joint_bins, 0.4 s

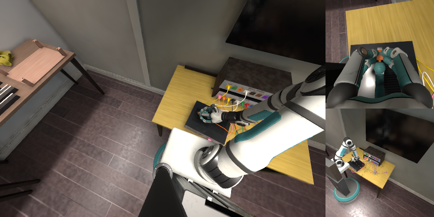R joints 23 30 141 69 48 -23, 381 53 897, 13 70 -70, 47 -67 -58, 19, tips 0 -17 147, 15 -5 147, 11 11 145, 12 -17 93, -13 -7 145. Torso joints 714. Base. Camera -2 209 1637, 39 16 -91, 37 -93 0

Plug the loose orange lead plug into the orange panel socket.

157 100 136 134 132 170 8 128 128 128 128 128 128 128 128 128 128 128 128 128 128 128 128 128 128 128
